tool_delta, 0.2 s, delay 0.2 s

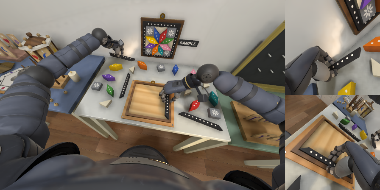R 137 461 283, -2 100 -2, -98 -1 19, 21, tips 15 28 124, 24 64 126, 7 64 125, -10 43 56, -22 42 51. L -151 425 622, 4 99 10, -35 11 -93, 5, tips 15 -34 124, 15 -63 125, 6 -45 63, -10 -43 56, -22 -42 51. Base. Camera 491, 0 83 56, 100 0 0

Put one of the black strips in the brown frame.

R503498468500500498516t500492500i500509500m500508500r500499505l501496505 L568531468500499494495t501490497i502510497m500500501r500500500l500500500 B500500500
